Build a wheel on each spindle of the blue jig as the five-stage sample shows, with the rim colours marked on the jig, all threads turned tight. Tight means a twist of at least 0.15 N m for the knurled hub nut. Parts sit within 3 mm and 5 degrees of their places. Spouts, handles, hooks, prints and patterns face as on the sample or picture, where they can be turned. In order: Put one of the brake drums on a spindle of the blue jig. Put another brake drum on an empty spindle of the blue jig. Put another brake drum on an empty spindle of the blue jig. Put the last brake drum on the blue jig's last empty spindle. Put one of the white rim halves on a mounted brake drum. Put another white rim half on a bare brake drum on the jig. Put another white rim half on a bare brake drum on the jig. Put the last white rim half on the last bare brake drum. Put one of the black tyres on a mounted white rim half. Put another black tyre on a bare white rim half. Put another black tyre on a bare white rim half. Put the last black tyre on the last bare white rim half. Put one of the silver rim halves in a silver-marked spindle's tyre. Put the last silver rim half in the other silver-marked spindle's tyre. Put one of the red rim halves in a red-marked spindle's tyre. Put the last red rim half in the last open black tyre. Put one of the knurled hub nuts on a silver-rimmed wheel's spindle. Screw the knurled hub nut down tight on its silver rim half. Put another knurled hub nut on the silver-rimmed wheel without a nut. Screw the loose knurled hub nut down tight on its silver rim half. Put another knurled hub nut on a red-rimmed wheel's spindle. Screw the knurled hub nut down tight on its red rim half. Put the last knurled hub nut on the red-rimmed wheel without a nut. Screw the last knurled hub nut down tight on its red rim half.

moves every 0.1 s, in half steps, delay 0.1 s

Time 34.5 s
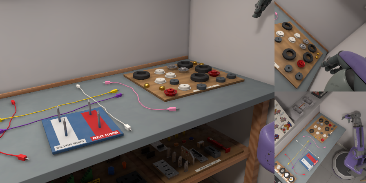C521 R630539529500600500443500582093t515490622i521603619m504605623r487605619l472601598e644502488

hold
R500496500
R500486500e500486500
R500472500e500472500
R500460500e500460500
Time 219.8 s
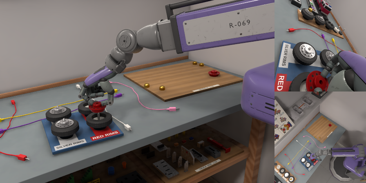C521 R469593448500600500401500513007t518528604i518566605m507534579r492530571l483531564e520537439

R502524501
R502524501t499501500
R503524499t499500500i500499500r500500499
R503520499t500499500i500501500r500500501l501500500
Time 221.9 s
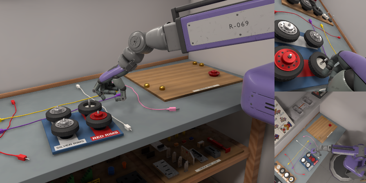C521 R478597470500600499403500526016t517523604i517572605m507536587r491531579l482532570e527541454

R558498597501518498500
R561498596501518498500
R565498594502516501500
R567498590502516501500
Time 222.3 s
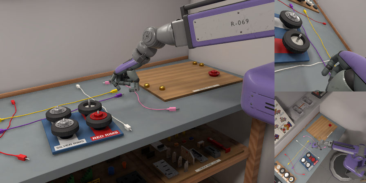C521 R490597490500600499408500538016t517523604i517572605m507536587r491531579l482532570e536541467

R571500591501518498500
R572500586501518498500
R574498585501518498500
R575498584501516498500
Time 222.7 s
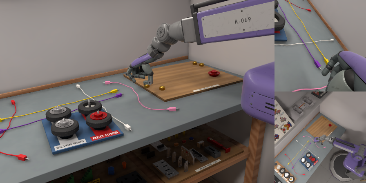C521 R504597508500600499413500549016t517523604i517572605m507536587r491531579l482532570e546541480

R577498580503516499500
R583498579503518499500
R583498575501516498500
R586498574501516498500
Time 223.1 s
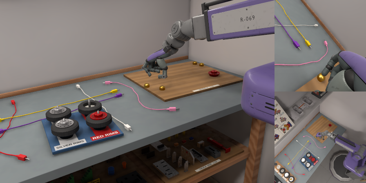C521 R520597525499600500419500559016t517523604i517572605m507536587r491531579l482532570e558541491

R587498572501518498500
R587498568501518498500
R590500564500516500500
R592500564500516500500
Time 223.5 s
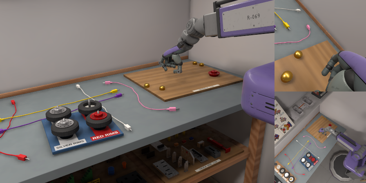C521 R538597540500600499427500569016t517523604i517572605m507536587r491531579l482532570e570541502

R594498560501516498500
R597498557501516498500
R599500553501516498500
R600500552501516498500
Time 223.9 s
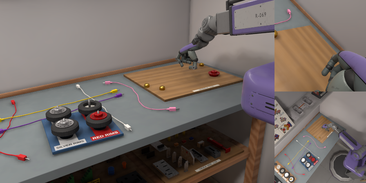C521 R558597553499600499435500576016t517523604i517572605m507536587r491531579l482532570e585541511

R599502549501516498500
R599504545501516498500
R595512540501516498500
R583518532501514498500
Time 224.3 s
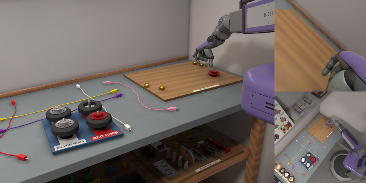C521 R579598564500600499445500583016t517523604i517572605m507536587r491531579l482532570e600542519

R557524521501510498500
R531526510
R512516503
hold
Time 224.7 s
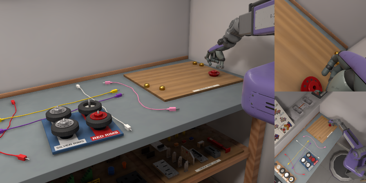C521 R592603569500600500451500587016t517523604i517572605m507536587r491531579l482532570e609546522

hold
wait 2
R498500499
hold
R499498497
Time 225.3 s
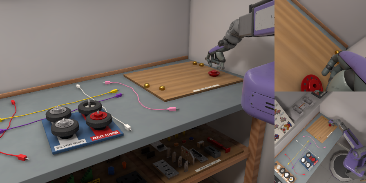C521 R592603569500600500451500587016t517523604i517572605m507536587r491531579l482532570e609547522

R499498497
hold
hold
R503506499
R503514499
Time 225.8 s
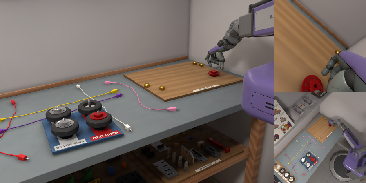C521 R592603569500600500451500587016t517523604i517572605m507536587r491531579l482532570e609547522

R503520499
R501522498
R501518498
R500512500
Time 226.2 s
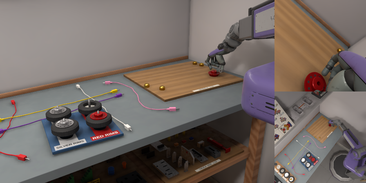C521 R592607568500600500451500587016t517523604i517572605m507536587r491531579l482532570e609550522

R500506500
Ri500500501
Rt500502500i500499501
Rt500505500i500496501
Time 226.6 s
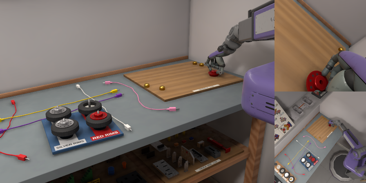C521 R592609569500600500451500587016t517523604i517571605m507536587r491531579l482532570e609552522

hold
Rt500504500i500496500
Rt500498500i501496500
Ri501496500
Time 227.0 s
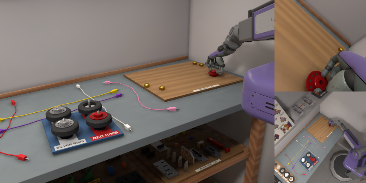C521 R592609569500600500451500587010t517527604i517568605m507536587r491531579l482532570e609552522

Rt500501499i500499500m500500499r500500498
Rt500503499m500499496r500499496l501499498
Rt501505499i500499500m500498496l501499496
Rt500503499m500498496r500499496
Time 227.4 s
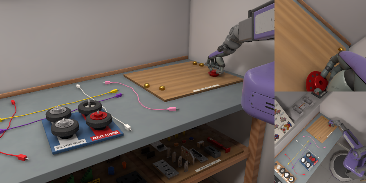C521 R592609569500600500451500587009t517526604i518566605m507536584r491531577l482532569e609552522

Rm500499496r500499496l501500497
Rr500499496
hold
R498498499m500499498r500500497l500500499
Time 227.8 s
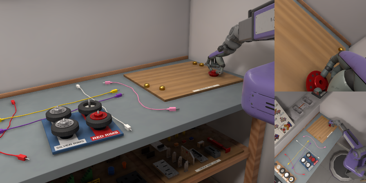C521 R592609569500600500451500587008t518527604i518567605m507534580r492530573l483531564e609552522

R498482499
R493460496
R474438484
R452428471500498500500
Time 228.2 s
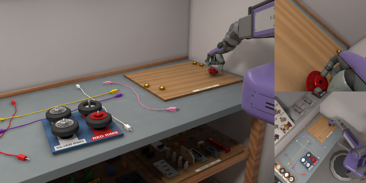C521 R592605568500600500451500587007t518528604i518567606m507533579r492530571l482531563e609549522

R429444459499496502500
R411464450499494502500
R401482444500492500500
R400490441500492500500
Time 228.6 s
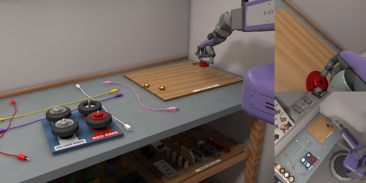C521 R575594559500600500448500586007t518528604i518567606m507533579r492530571l482531563e598539515

R401494439499494502500
R404494439501494503500
R404496439500492500500
R405496437499492502500
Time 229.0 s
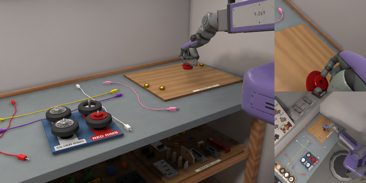C521 R554593547500600500444500583007t518528604i518567606m507533579r492530571l482531563e582537504

R405494437499494502500
R406494435499494502500
R406494435499492502500i501496498r500500498
R407494434499492502500
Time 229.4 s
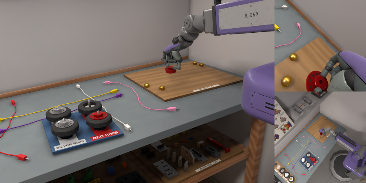C521 R534592534501600500440500580007t518528604i518567606m507533579r492530571l482531563e567537493

R410494433499494502500
R409494430499494502500
R411494431500492500500
R411494431500492500500
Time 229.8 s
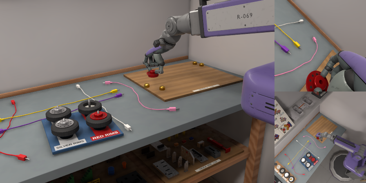C521 R514591519501600500436500577007t518528604i518567605m507533579r492530571l482531563e552536482

R412494429499494502500
R411494427499494502500
R413496428499492502500
R414496426499492502500
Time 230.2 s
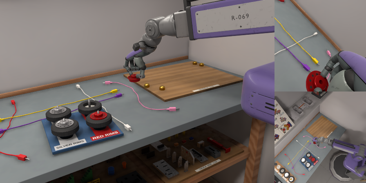C521 R495590505501600500433500574007t518528604i518567605m507533579r492530571l482531563e537535472

R414494426499494502500
R415492424499494502500
R415494424499492502500
R419496425499492502500
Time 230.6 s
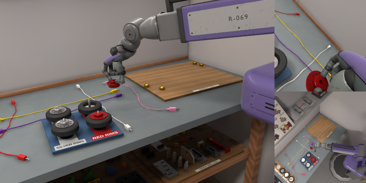C521 R477589489501600500429500571007t518528604i518567605m507533579r492530571l482531563e522535460

R421496426499492502500
R430498434499494502500
R450504451499496502500
R469506467
